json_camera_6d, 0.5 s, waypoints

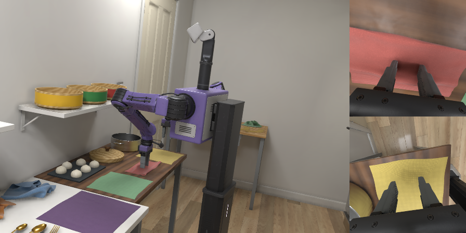R -51 138 2240, -11 98 18, 95 16 -28, 45. L -177 282 1901, -11 98 18, -29 14 -95, 44. Base. Camera 1457, 11 -98 -18
{"right": {"position": [-0.051, 0.138, 2.240], "rotation": [0.298, -0.142, 0.944, 0.948, 0.157, -0.275], "gripper": 0.045}, "left": {"position": [-0.177, 0.282, 1.901], "rotation": [0.949, 0.159, -0.273, -0.295, 0.136, -0.946], "gripper": 0.044}, "base": [0.000, 0.000, 0.000]}

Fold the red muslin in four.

{"right": {"position": [-0.051, 0.138, 2.239], "rotation": [0.298, -0.142, 0.944, 0.948, 0.157, -0.276], "gripper": 0.045}, "left": {"position": [-0.178, 0.289, 1.902], "rotation": [0.949, 0.160, -0.273, -0.296, 0.137, -0.946], "gripper": 0.041}, "base": [0.000, 0.000, 0.000]}
